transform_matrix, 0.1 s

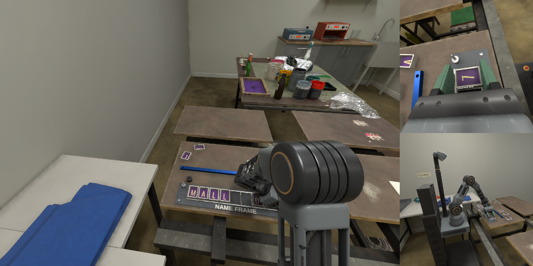R 425 -79 37, 1 -82 -57, -100 -1 0, 52. Base. Head 9 37. Camera 26 180 628, 78 12 -61, 15 -99 0
matrix: 0.000 -1.000 0.008 0.425 -0.568 -0.007 -0.823 -0.079 0.823 -0.005 -0.568 0.037; gripper: 0.052
base: 0.000 0.000 0.000
head: 0.150 0.654

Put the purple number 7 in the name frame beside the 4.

matrix: -0.001 -1.000 0.005 0.425 -0.569 -0.004 -0.823 -0.079 0.823 -0.004 -0.569 0.033; gripper: 0.049
head: 0.148 0.656
